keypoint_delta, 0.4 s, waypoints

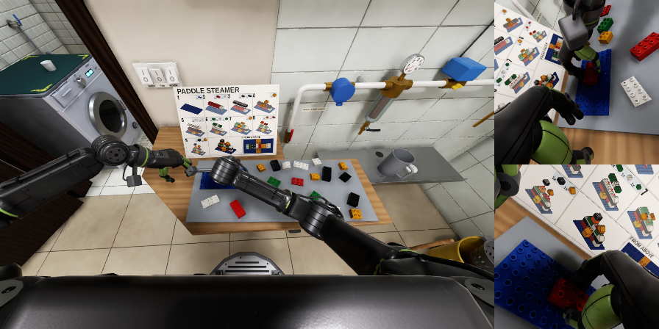R -81 575 362, 0 100 1, -2 -1 100, 25, tips 15 26 124, 24 67 125, 6 67 124, -10 42 56, -22 42 51. L -244 508 317, -1 100 1, -83 0 -55, 41, tips 15 -19 124, 24 -75 125, 6 -75 125, -10 -40 66, -21 -39 59. Base. Head 0 54. Camera 608, 0 81 59, 100 0 0

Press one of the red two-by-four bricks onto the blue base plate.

R500500500501500494500500503t500498500i500502500m500502500r500499501l501498501 L500500500504501503495501499t500500500i500500500m500500499r500500499l500501500 B501500500 E499500
